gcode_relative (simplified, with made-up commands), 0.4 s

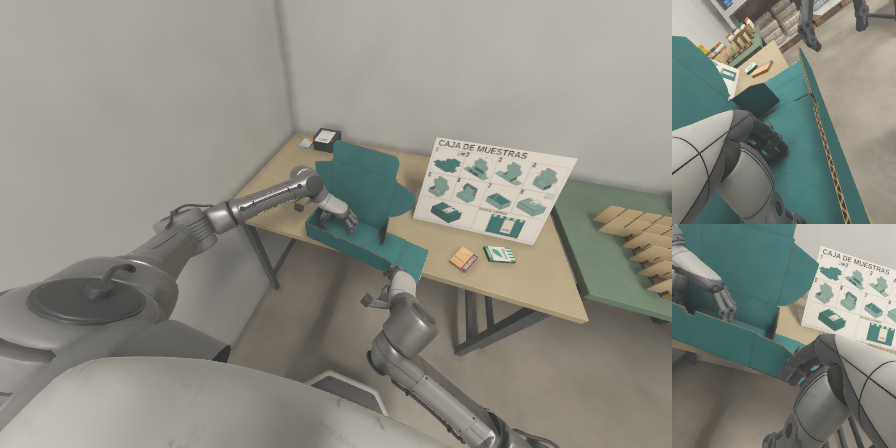R 438 -6 826, 19 31 -93, 97 -20 13, 69, tips 12 8 134, 24 94 135, 6 93 135, -11 94 131. L 622 198 798, 1 -1 -100, -14 99 -1, 79, tips 11 -4 134, 25 -99 135, 7 -99 135, -11 -99 131. Base. Camera 124 27 1439, 61 22 -76, 33 -94 0

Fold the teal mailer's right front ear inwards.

T1 G91 G1 X2.5 Y0.0 Z0.6 A0.0 B0.0 C0.0 S69.2
T2 G91 G1 X0.1 Y-0.3 Z0.0 A0.0 B0.0 C0.0 S80.9
T2 M100 (middle) -1.0 -0.8 0.2
